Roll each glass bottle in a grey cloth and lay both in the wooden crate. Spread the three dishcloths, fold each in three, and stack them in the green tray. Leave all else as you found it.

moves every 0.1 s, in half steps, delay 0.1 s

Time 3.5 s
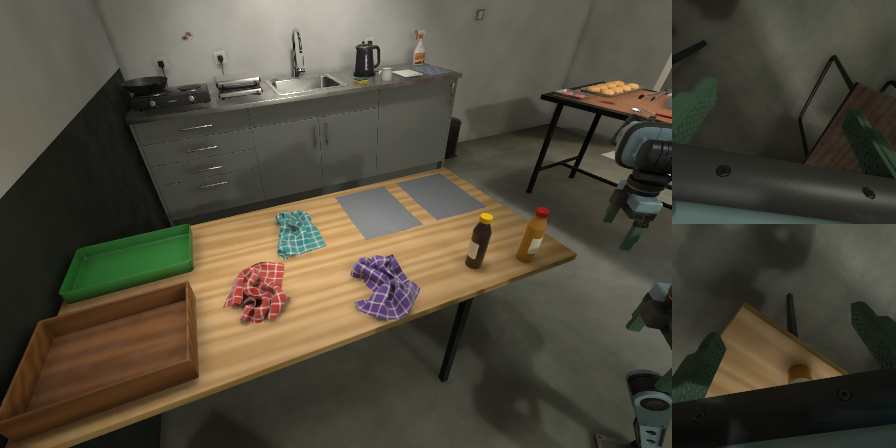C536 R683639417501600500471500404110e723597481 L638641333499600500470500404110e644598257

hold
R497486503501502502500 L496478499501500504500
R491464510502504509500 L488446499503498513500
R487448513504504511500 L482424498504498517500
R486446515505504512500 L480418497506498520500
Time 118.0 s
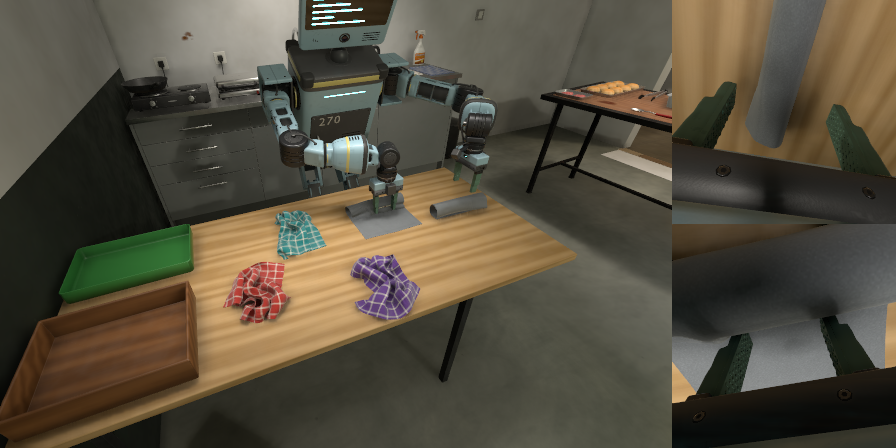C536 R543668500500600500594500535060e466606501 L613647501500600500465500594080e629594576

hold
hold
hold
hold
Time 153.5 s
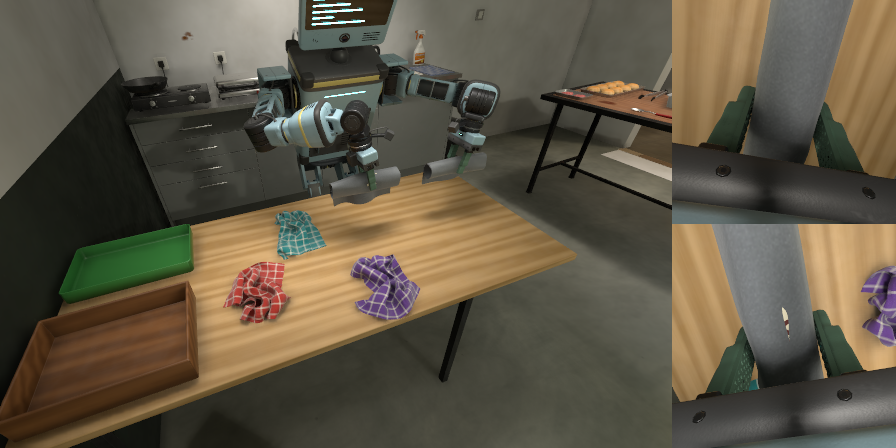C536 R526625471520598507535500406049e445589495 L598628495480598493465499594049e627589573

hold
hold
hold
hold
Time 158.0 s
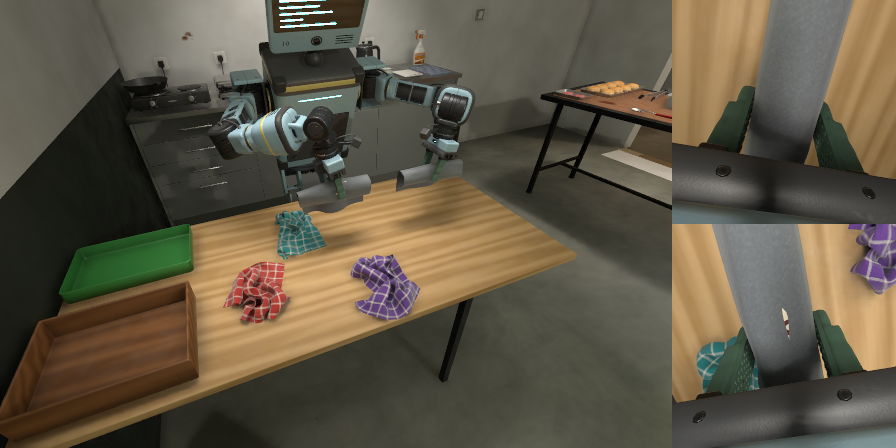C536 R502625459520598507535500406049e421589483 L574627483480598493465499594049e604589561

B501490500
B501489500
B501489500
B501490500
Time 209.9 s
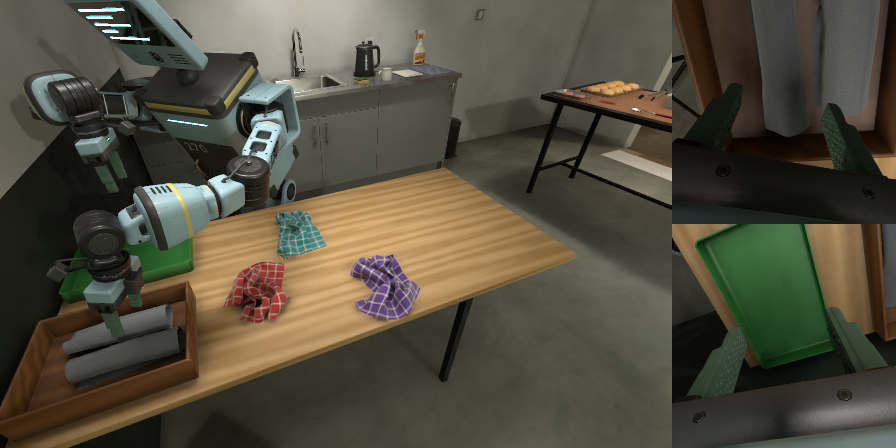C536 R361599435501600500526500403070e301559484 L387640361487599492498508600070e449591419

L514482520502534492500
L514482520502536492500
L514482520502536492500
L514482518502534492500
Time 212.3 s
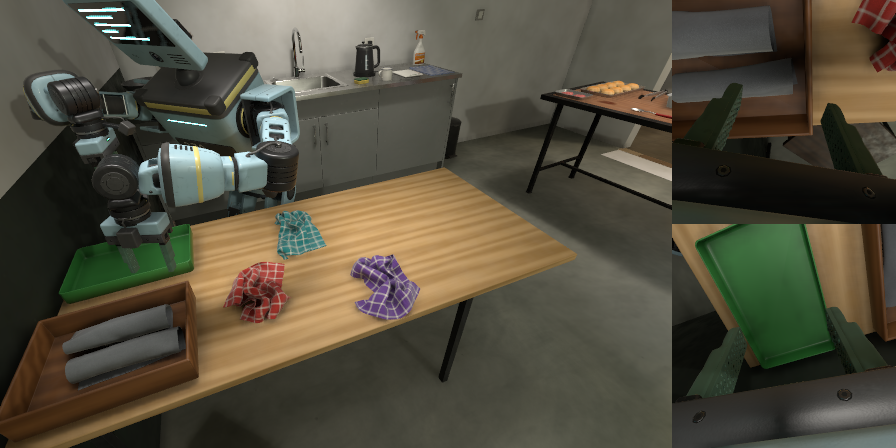C536 R361599435501600500526500403070e301559484 L399623379498599490600502500070e467583421

L504492511496534499500
L505492512496534499500
L505490512496534499500
L505490512498534500500
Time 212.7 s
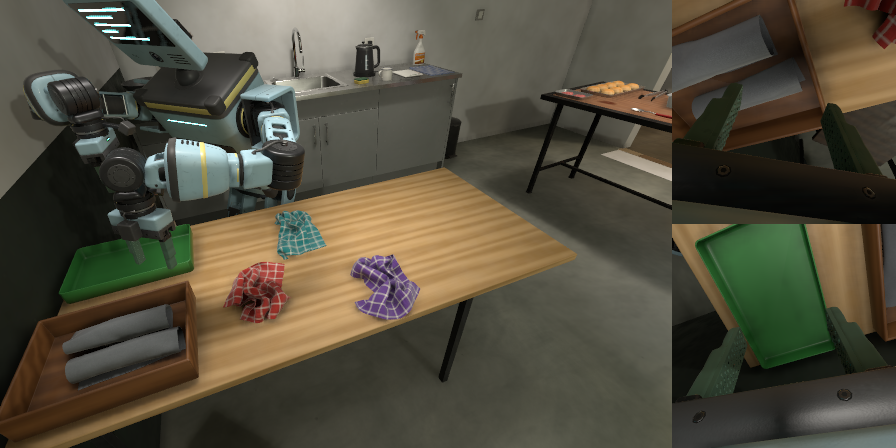C536 R361599435501600500526500403070e301559484 L400621382496599488597501475070e470582422

L504492511498532500500
L502496507498520500500
hold
hold
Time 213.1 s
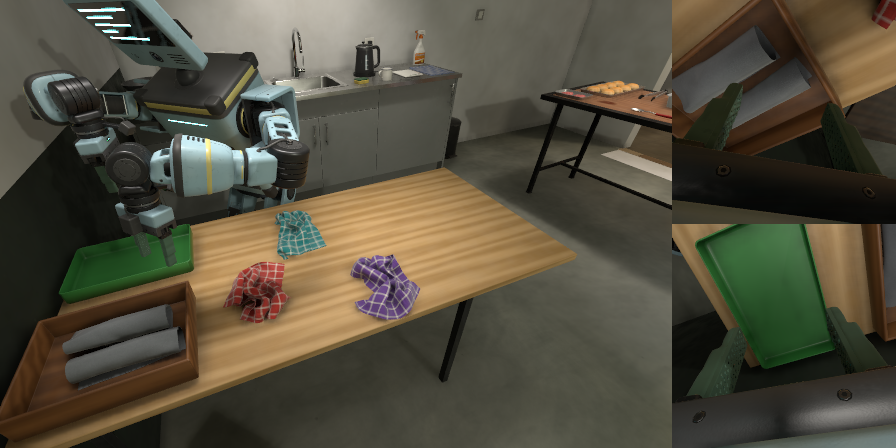C536 R361599435501600500526500403070e301559484 L401619384494599487590500457070e473582422

hold
B499501503
B497505510
B495510521
B492516532
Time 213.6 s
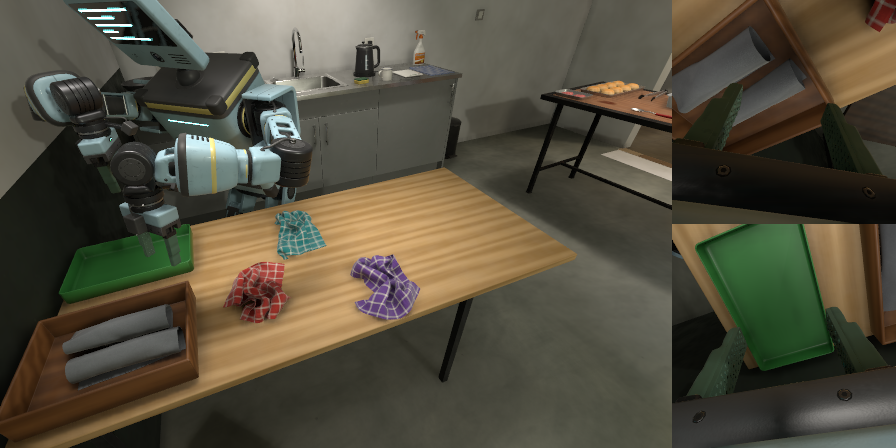C536 R363599435501600500527500404070e303559483 L405619384495599487591499459070e475582423

L504500499 B489520541
B486524550
B483527557
B481530564
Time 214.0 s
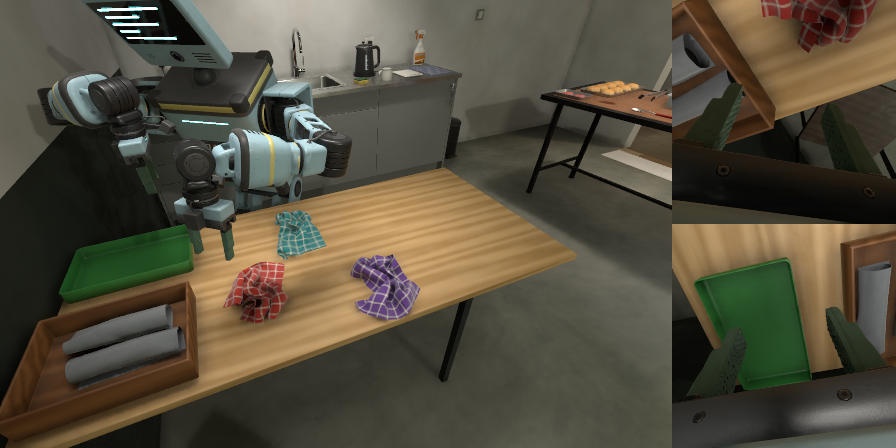C536 R389599432501600500540500408070e320559473 L437619387496599487596500472070e498582434

B480533569
B479535573
B479535575
B478535576
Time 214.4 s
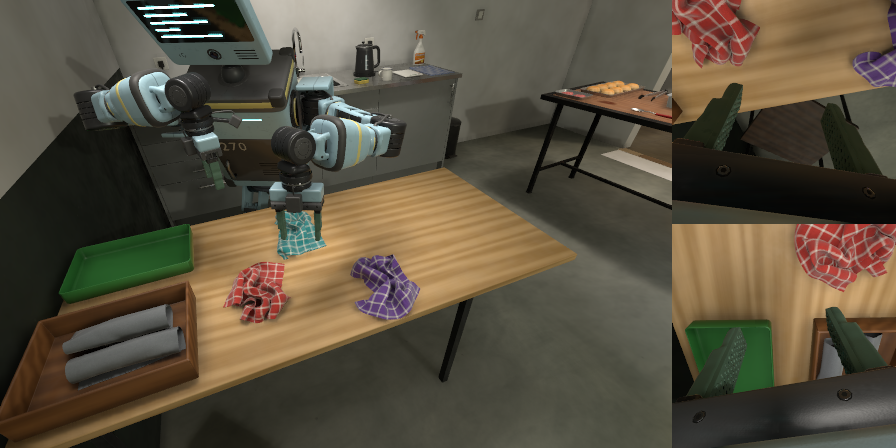C536 R429599435501600500558500419070e352559460 L485619401499599486600500492070e534582459

B478535575
B479534573
B481532569
B482530563
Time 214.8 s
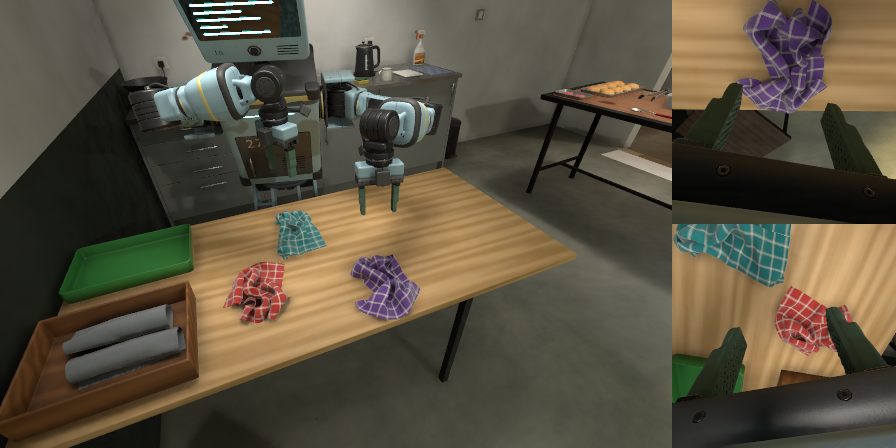C536 R470599447500600500575500434070e390559455 L532619427502599486599500515070e567582494

B484527557
B486523549
B489519540
B492514531
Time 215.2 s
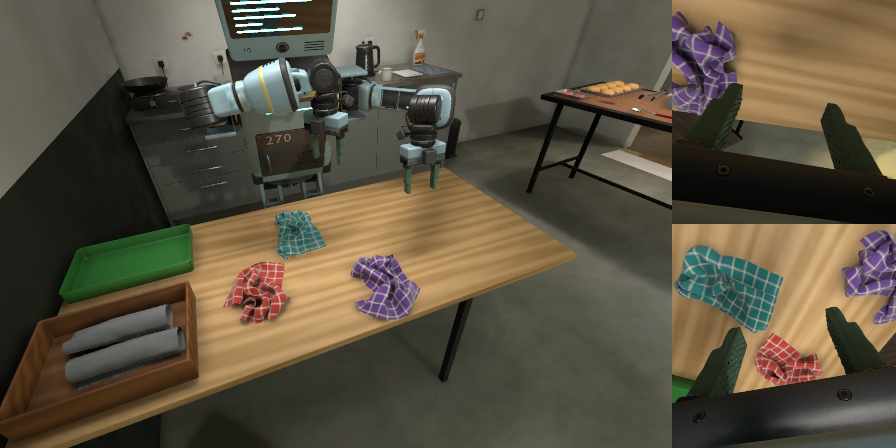C536 R498599462500600500585500447070e419559456 L562619452504599487595500531070e587582526

B495510521
B498505510
hold
hold
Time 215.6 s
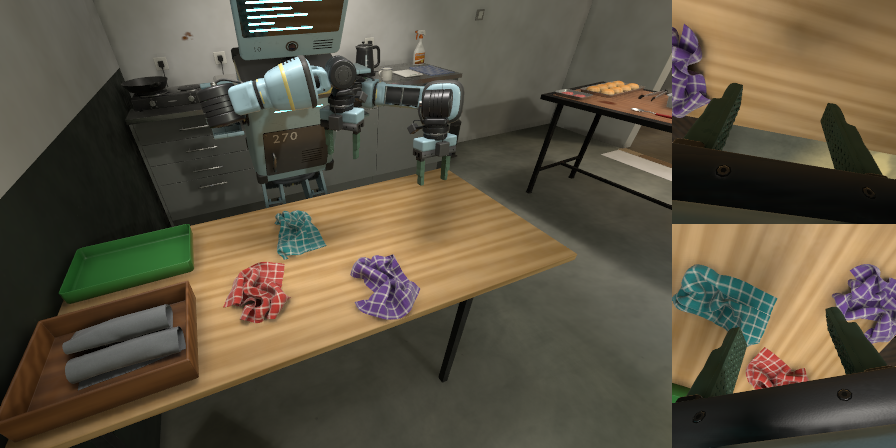C536 R506599467500600500587500452070e430559458 L571619461505599487593500536070e593582539

hold
hold
hold
hold
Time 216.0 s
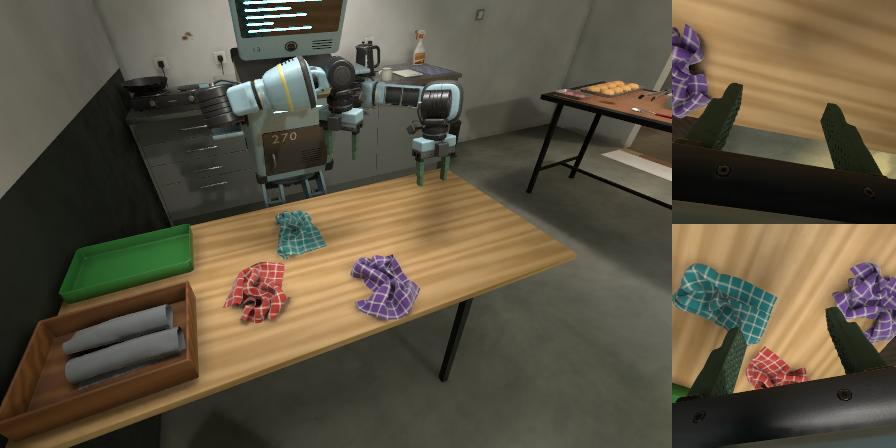C536 R505599467501600500587500451070e429559458 L570619460505599487593500536070e592582539

hold
hold
B502503496
B505510487
B509518476
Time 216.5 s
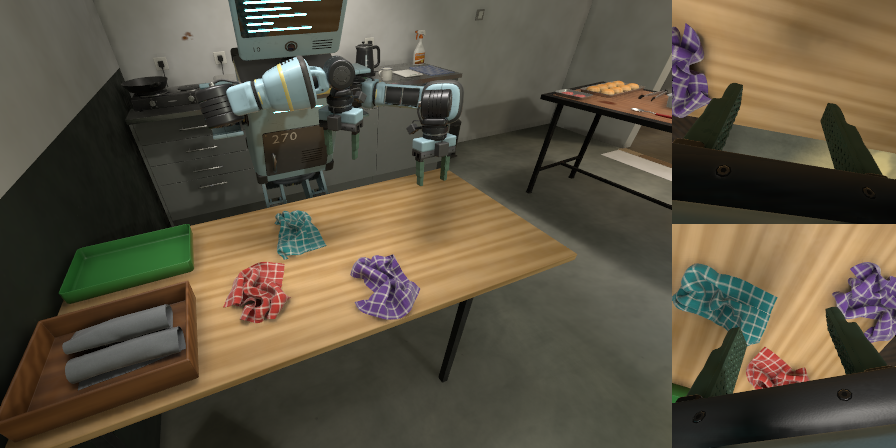C536 R505599467501600500587499451070e430559458 L570619459505599487594500535070e593582538

B513525467
B515528463
B516528463
B514525466
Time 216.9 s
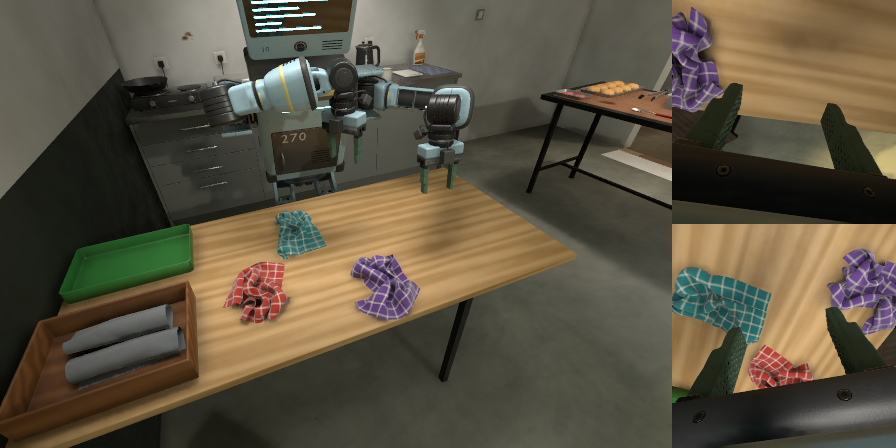C536 R507599460501600500582500442070e430559459 L571619447504599487597500526070e600582525

B510519474
B505511485
hold
hold
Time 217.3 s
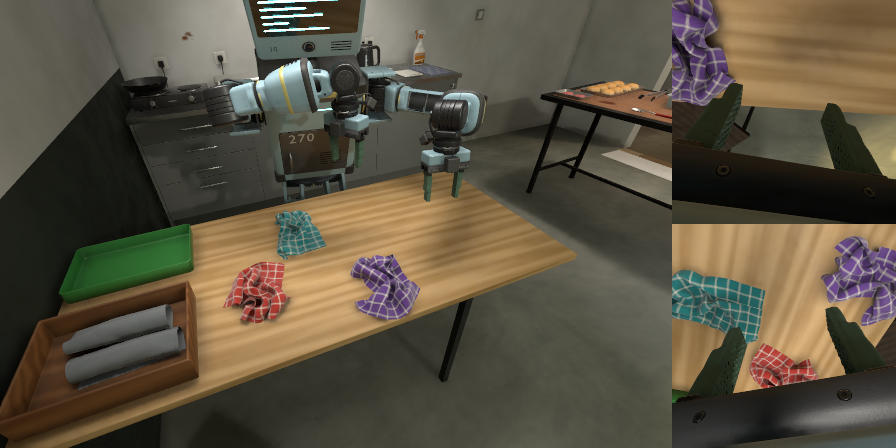C536 R508599456500600500578500437070e431559460 L571620438503599487598500519070e606582512

hold
hold
hold
hold
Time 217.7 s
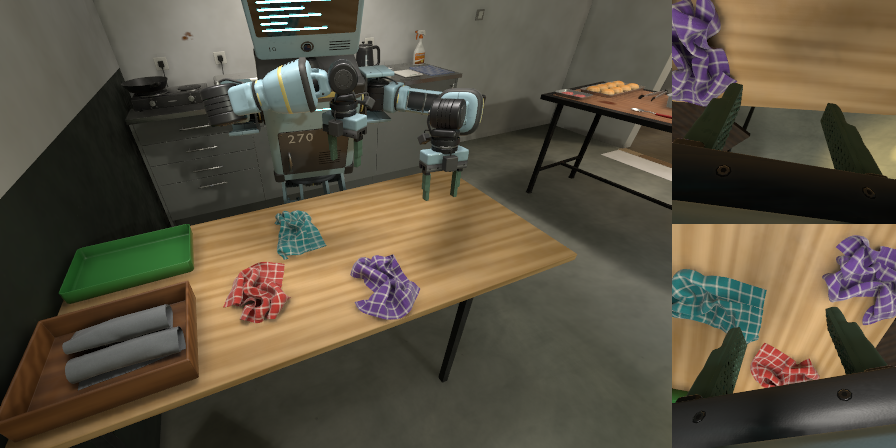C536 R508599456501600500578500437070e431559460 L571619438503599486598500519070e606582512

hold
hold
R514522495498490501460 L495512488501484502480
R528544488495480503500 L491524477503470505500
R534556486495476503500 L488532472503464505500
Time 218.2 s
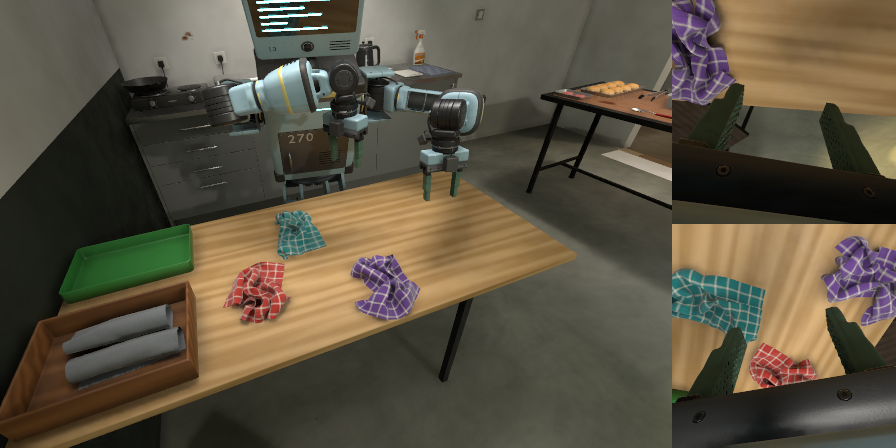C536 R509600456500600499579499439066e432559460 L570620437503599487597500524060e605582511

R532554485496478501500 L488530472501464504500
R532552487494478501500 L488528474501464506500
R532552487493476502500 L488528474502464507500
R532552487493476502500 L488528474503464505500
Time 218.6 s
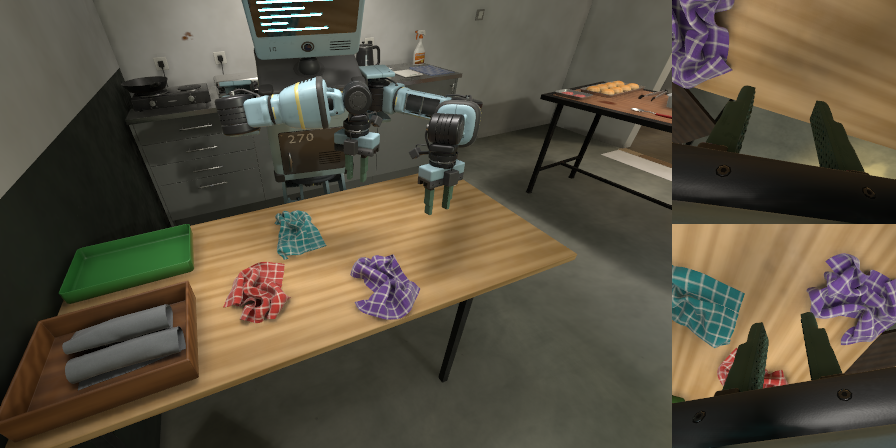C536 R516612453499600496589499454030e439565460 L568627432502599489587504549050e601585506

R532554485495478503500 L488530474503464505500
R532552485495478503500 L488528474501464506500
R534552488494476501500 L488528474501464506500
R534552488494476501500 L488528474503464505500
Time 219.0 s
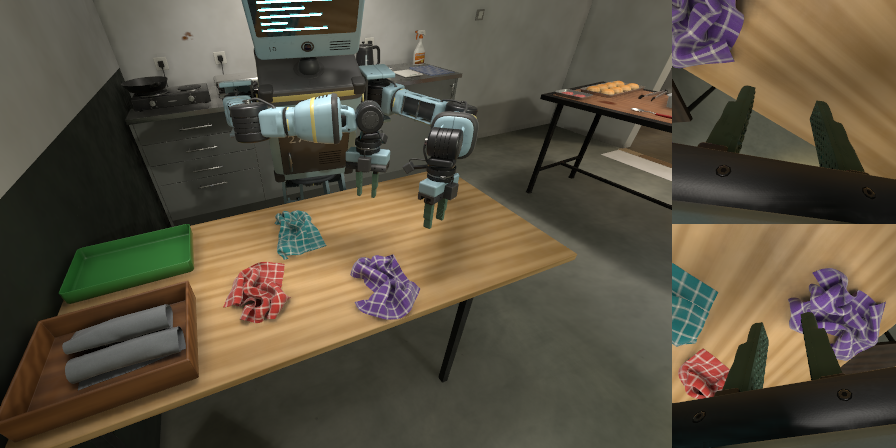C536 R523624450498600492595500470030e447571462 L565633426500600491571506570050e596588501

R532552485493478502500 L488530474503464505500
R528550484493478502500 L488530474501464504500
R526548486496478501497 L488528474501466506495
R520546486496480501500 L486528474499466506500
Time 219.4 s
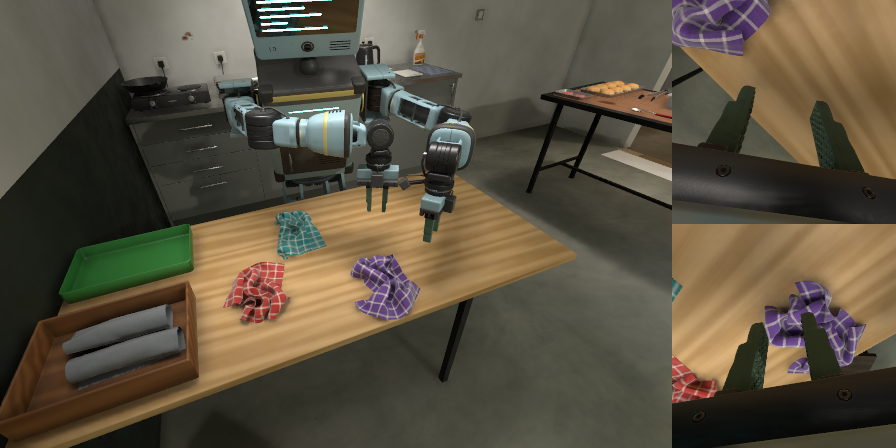C536 R530636447499599487599500489030e455578465 L562640420498600493546507589050e589592496

R516544485494482501500 L486530474496468507500
R510540484494484499500 L486532474494470507500
R508538483496484499500 L486532474494468507500
R506538483496484499500 L483532475494468507500
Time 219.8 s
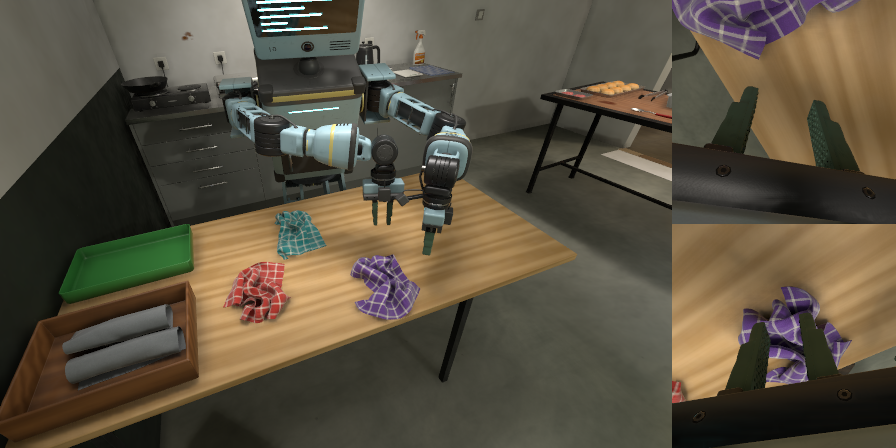C536 R533645444500599484600500501027e457582466 L559646415495599490526511596045e586594494

R506540483494484501500 L485532476495468505500
R506538483494484501500 L485532476495470505500
R506538483496484499500 L485532476494470507500
R506538483496486499500 L486532474492468506500
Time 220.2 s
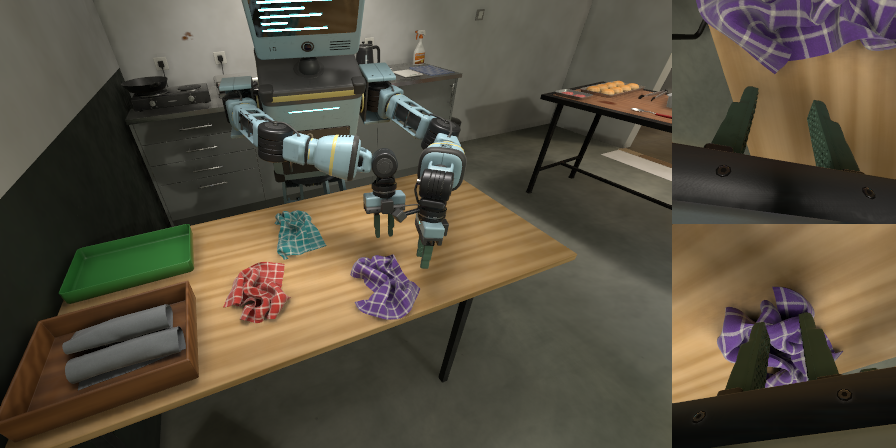C536 R535653440502598480599500513027e459587467 L556653410494599485502515599045e581598492

R506536485496486499500 L487528476494470507500
R504522493496490499500 L491518486497482503500
R501508496 L497506495
R500500500
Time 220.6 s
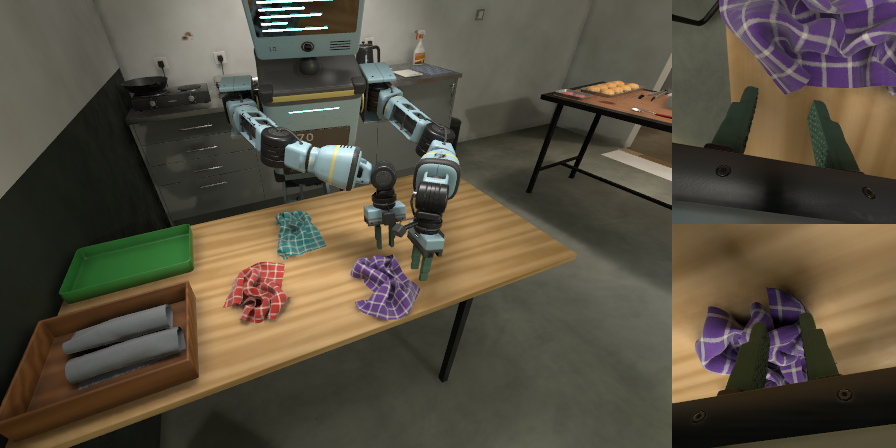C536 R536660437505597478597500523027e459591468 L553659405493598480482518597045e577601491

hold
hold
hold
R500510502 L499510498500500500497
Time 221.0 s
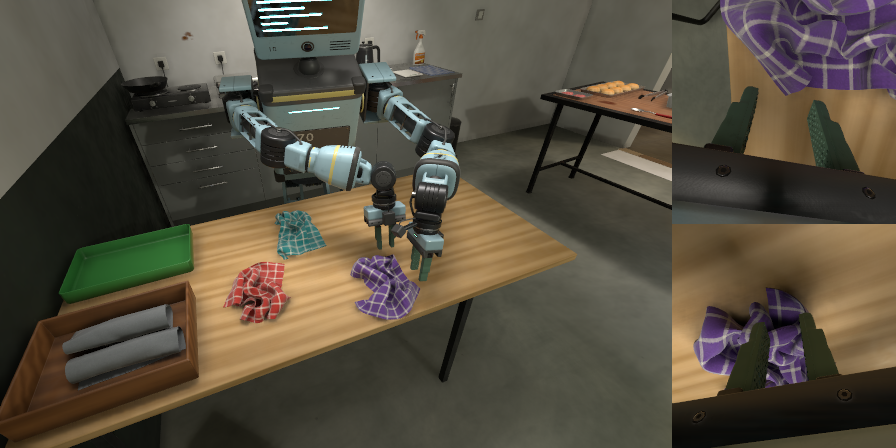C536 R536660437505597478597500523027e459591468 L553659405493598480482519597045e577601491

R500520502 L499520496
R499526504 L499528496
R500524502 L499526496
R501524502 L499528498
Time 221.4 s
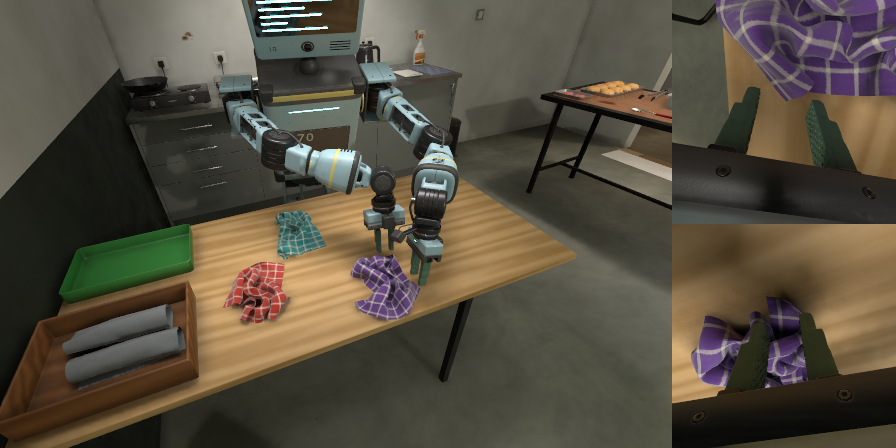C536 R536664438505597478597500523027e460593468 L553663404493598480482518597042e576603490

R500524502 L499526496
R499524504 L499526496
R499522504 L497524495
R500514502 L499516498
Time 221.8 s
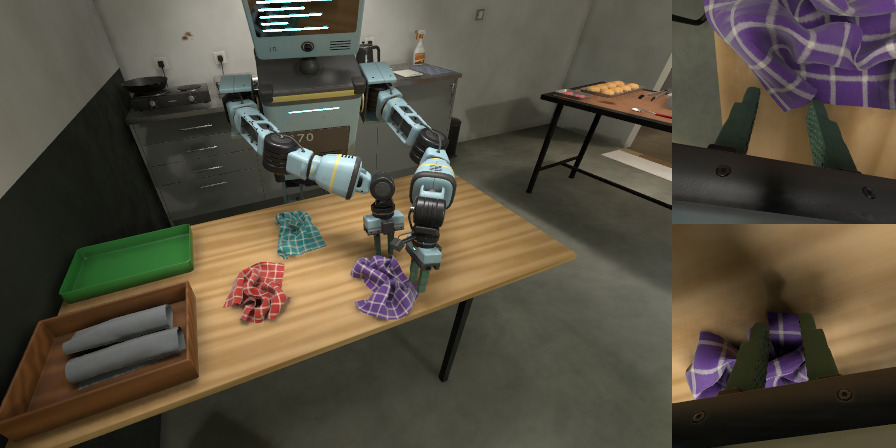C536 R536669439505597478597500523027e460596469 L553669404493598480482518597042e573605490

hold
hold
hold
L500500500500500500493
L500502500500500500486
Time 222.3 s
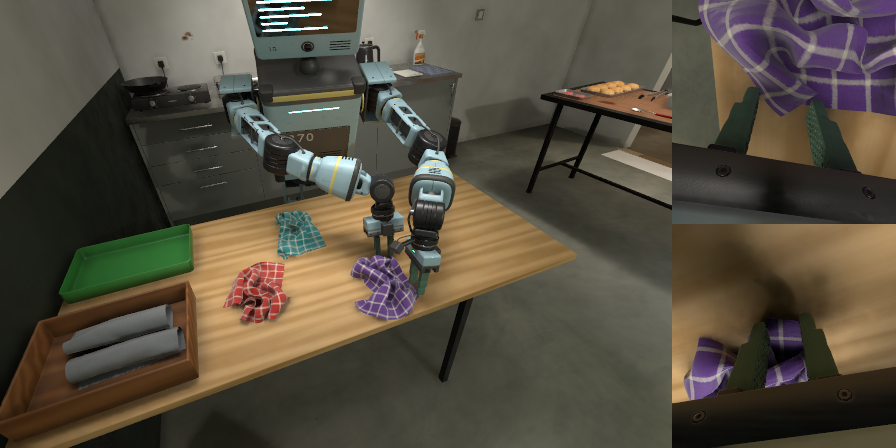C536 R536670439505597478597500523027e460597469 L553670403493598480482519597040e572606490

hold
L500502500500500500493
L500502500
L500504500500500500492
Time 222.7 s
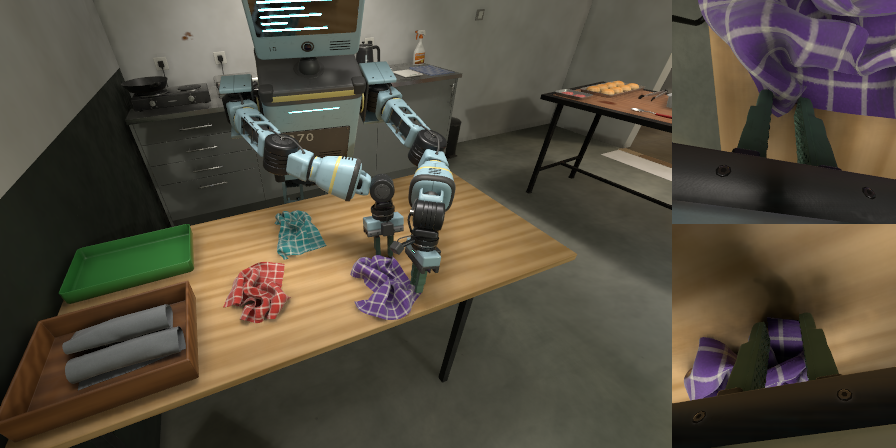C536 R536670439505597478597500523027e460597469 L553670403493598480482519597021e572606490

hold
L498502500500500500496
L498502500
L500504500500500500495
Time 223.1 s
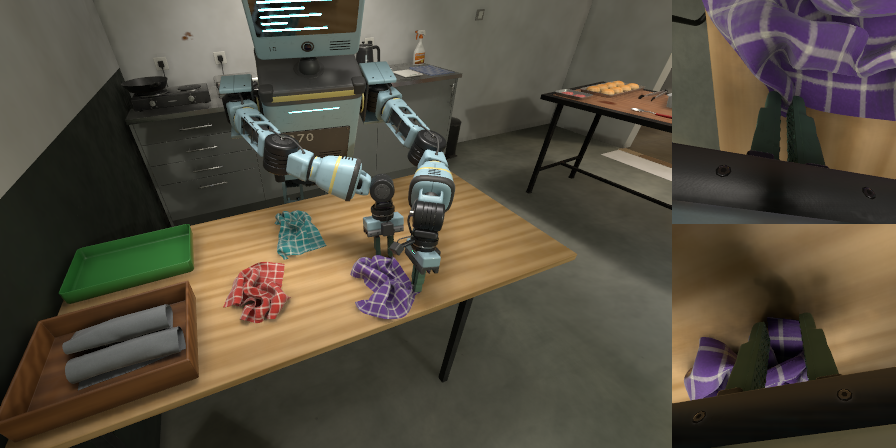C536 R536670439505597478597500523027e460597469 L553671403493598480482519597008e572606490

hold
L500506500
hold
L500504500500500500500
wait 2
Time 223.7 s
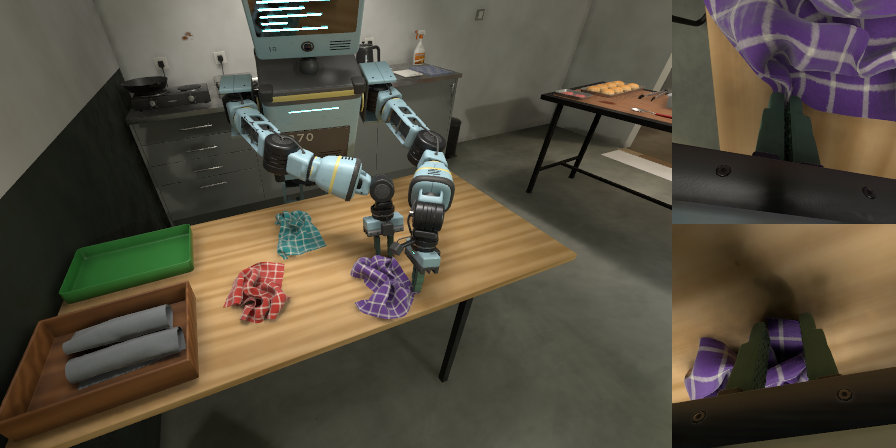C536 R536670439505597478597500523027e460597469 L553671403493598480482519596003e571606490

R500502500
R500504498
R500506498
R500506498
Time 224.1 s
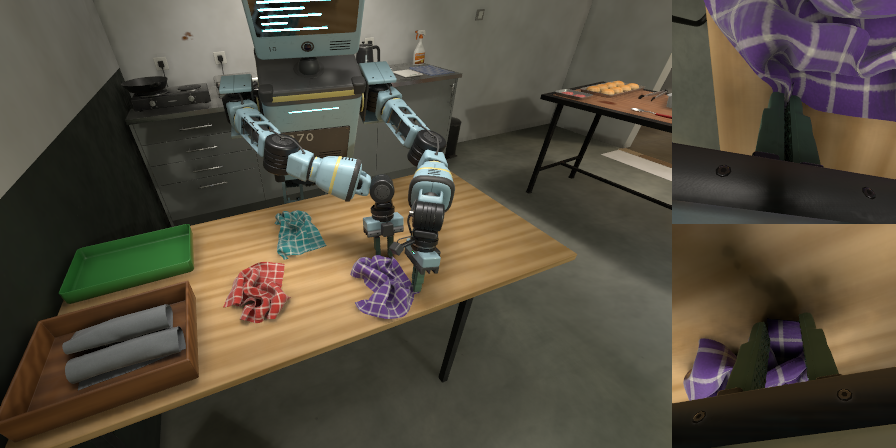C536 R536671439505597478597500523027e460597469 L553671403493598479482519596003e571606490

R500504498500500500493
hold
hold
R500502500
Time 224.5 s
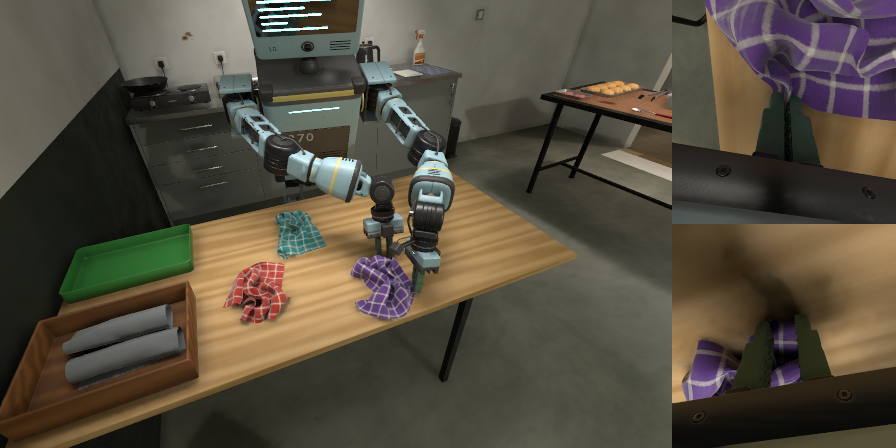C536 R536672438505597478597500523020e461598470 L553671403493598479482519596003e571606490

R500504500500500500495
R500504498
R500506498
hold
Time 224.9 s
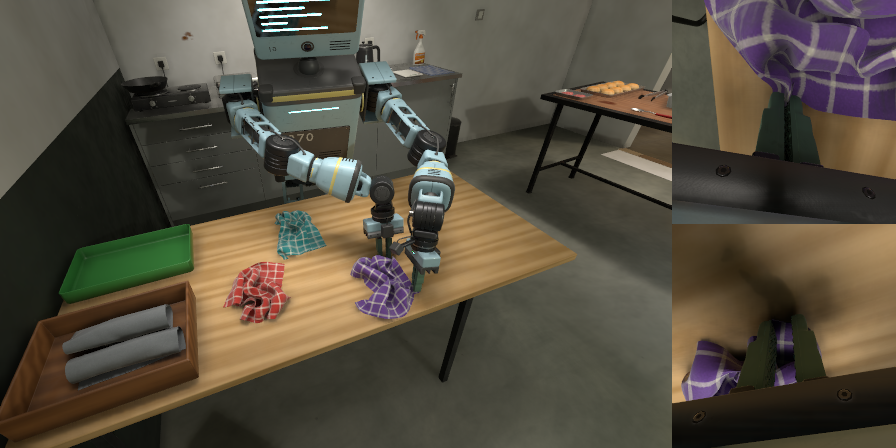C536 R536672438505597478597500523015e461598470 L553671403493598479482519596003e571606490

R500506500500500500495
hold
hold
hold
R500506500500500500497
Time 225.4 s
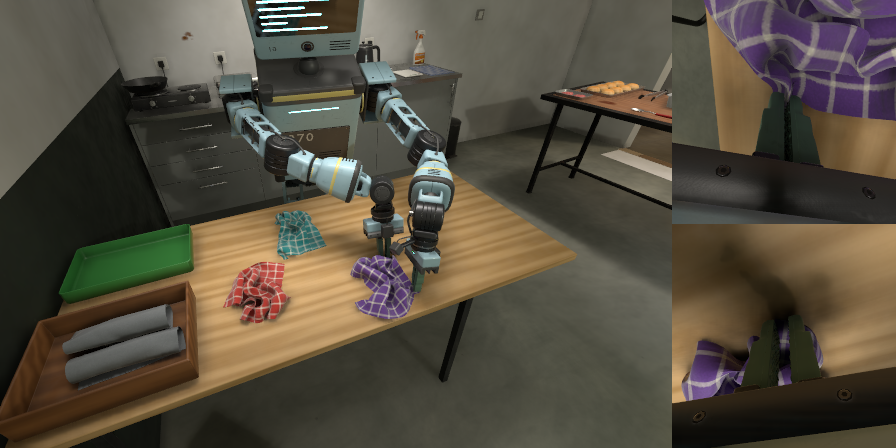C536 R536672438505597478597500523010e461598470 L553671403493598479482519596003e571606490

R500506500500500500497
hold
hold
R502504500502500500495
hold
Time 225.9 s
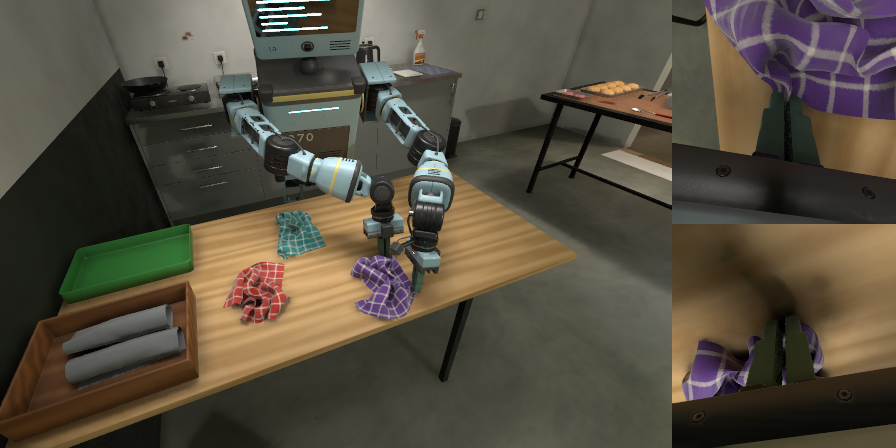C536 R536672438505597478597500523000e461598470 L553671403493598479482519596003e571606490

R500506500500500500500
hold
hold
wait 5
R499494504 L505492503
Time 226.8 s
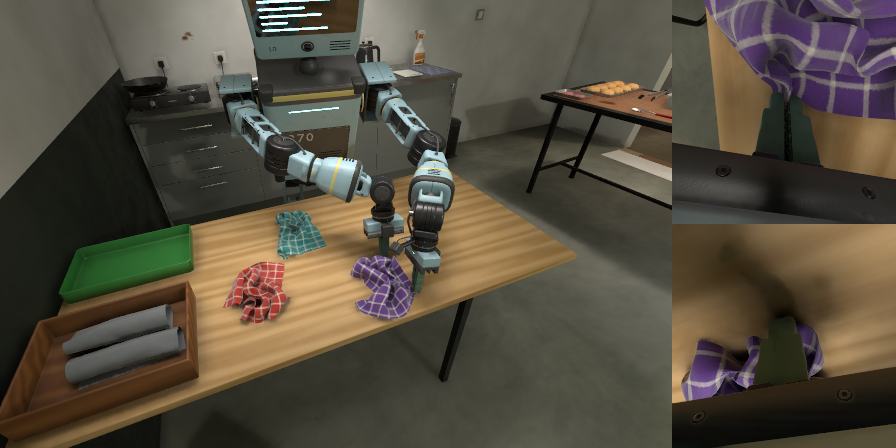C536 R536672438505597478597500523000e461598470 L553671403493598479482519596003e571606490

R496482507 L509480506
R496472509 L511472507
R495470511 L509472506
R495472511 L509472506
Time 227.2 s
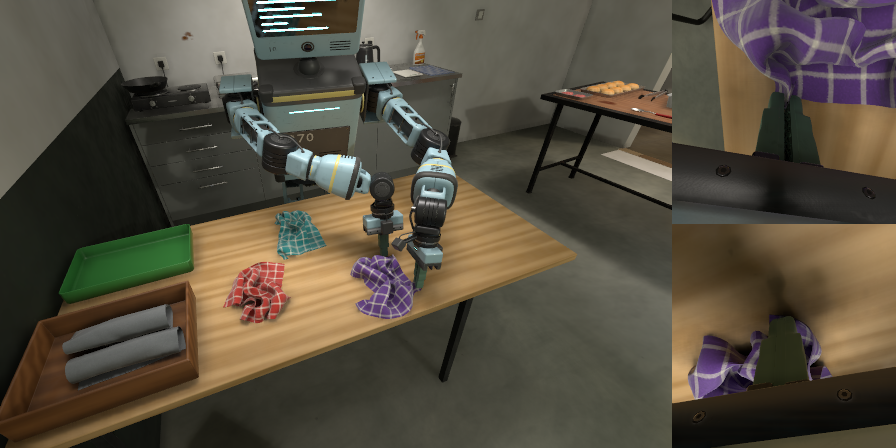C536 R535668440505597478597500523000e459595468 L554667404493598480482519596003e575605491

R497474512 L509472506
R498484508 L505482505
R500494502
L500502500
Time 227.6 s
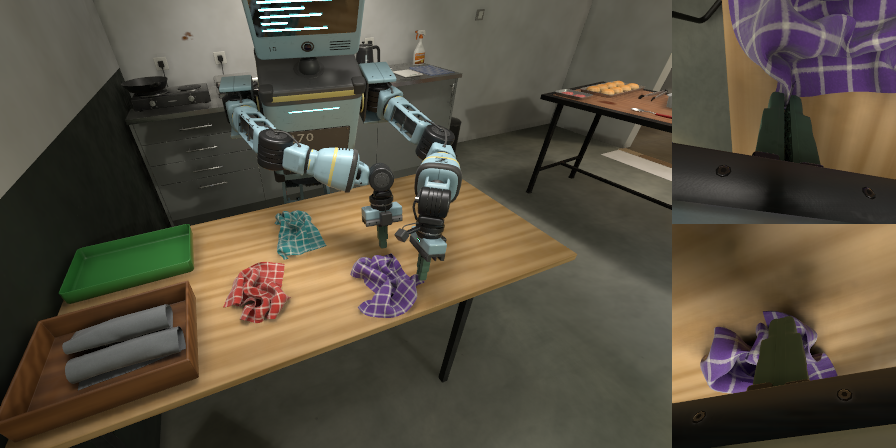C536 R535663442505597478597500523000e457592467 L556662405493598479482519596003e578603492

hold
hold
hold
R498504493504490501526
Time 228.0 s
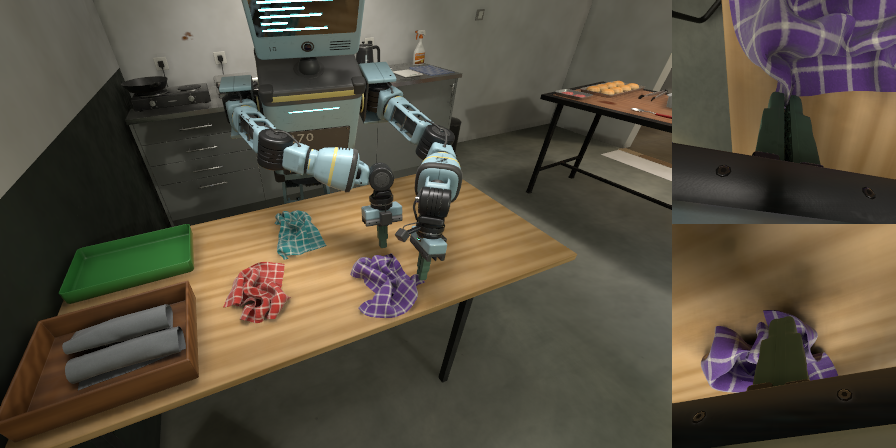C536 R535663442505597478597500523000e457592467 L556662405493598480482519596003e578603492

R497508487507480504500
R495510485509476504500
R497508487510474502500
R497508487510474502500
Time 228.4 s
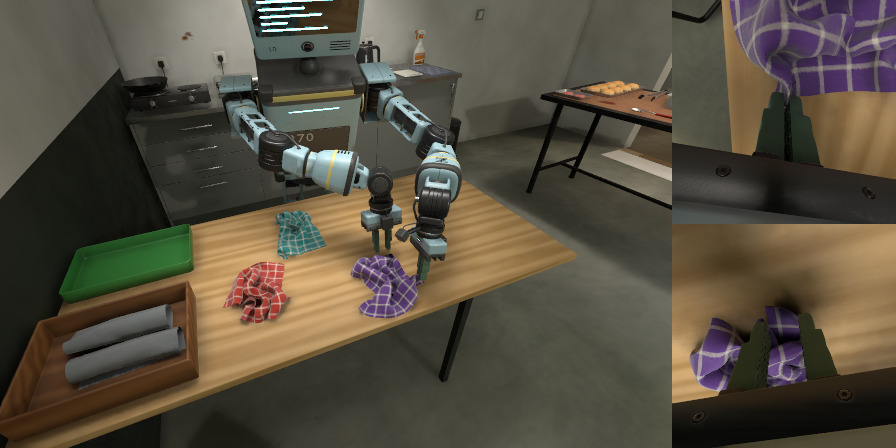C536 R534665439506599484593501536026e458593467 L556662405493598480482519596003e578603492

R497508487507478504500
R498506491505486503500
hold
hold
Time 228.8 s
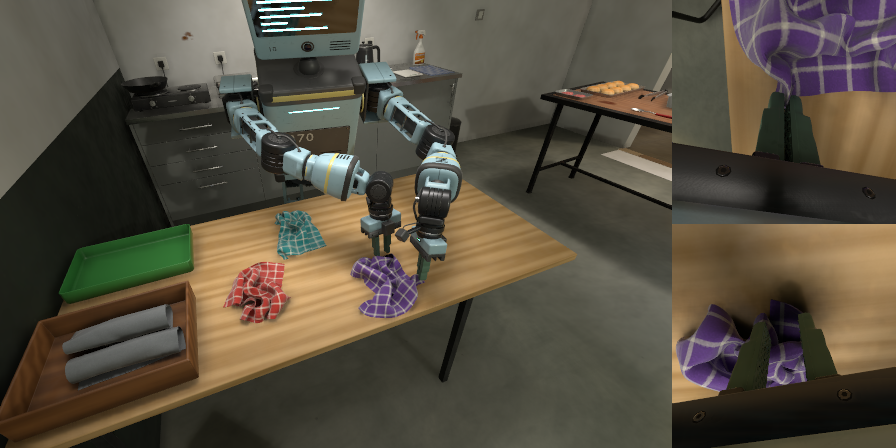C536 R533666437506599490587500549026e459595468 L556662405493598480482519596003e578603492

hold
R502506500498500500496
R506512499
R508514500500500500500
R509514498
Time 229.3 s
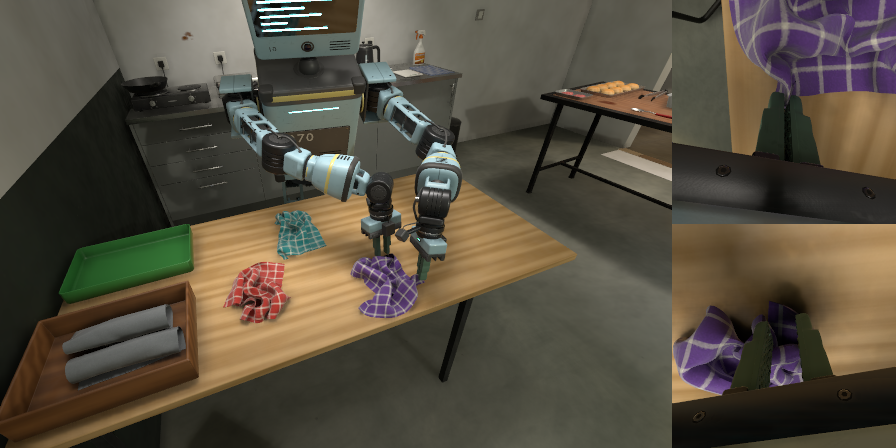C536 R534667437506599489587500549022e460596469 L556662405493598480482519596003e578603492

R506516499
R502516500
R498510500
R500504500
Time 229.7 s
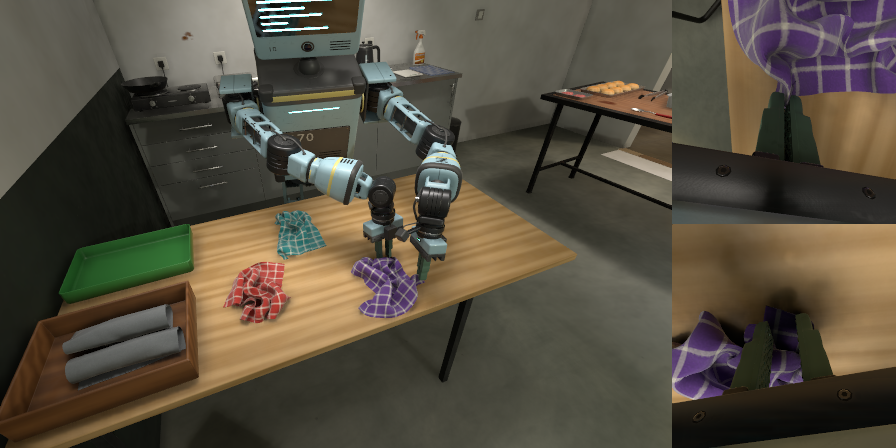C536 R535670437506599489587500549022e462598471 L556662405493598480482519596003e578603492

hold
hold
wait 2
R500502500
R500506500
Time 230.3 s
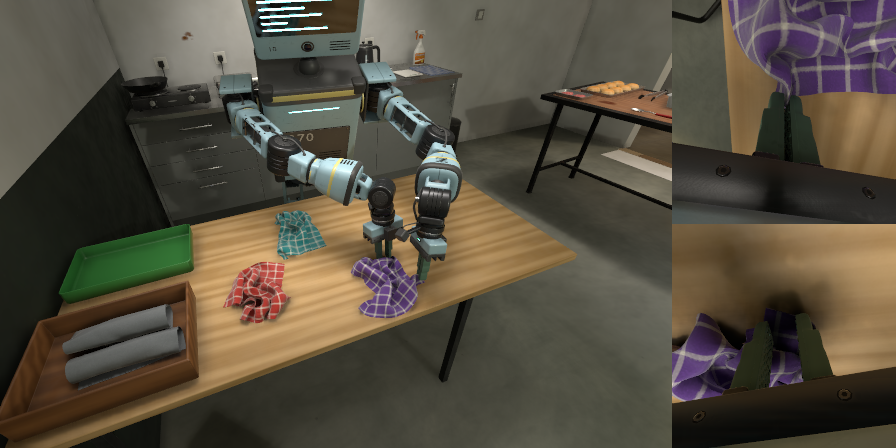C536 R535671437506599489587500549022e462598471 L556662405493598480482519596003e578603492

R500508500
R500506498
R500506498e501512504
R500506500500500500495
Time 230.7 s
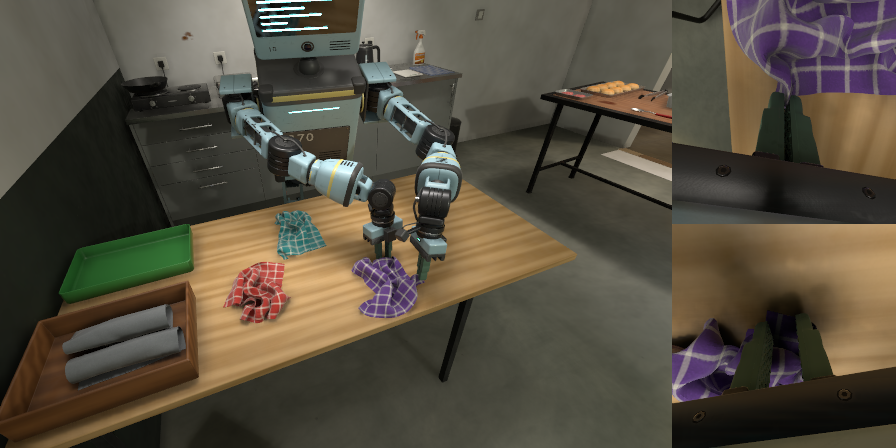C536 R535672437506599489587500549022e463599471 L556662405493598480482519596003e578603492

hold
hold
hold
R500506500500500500496
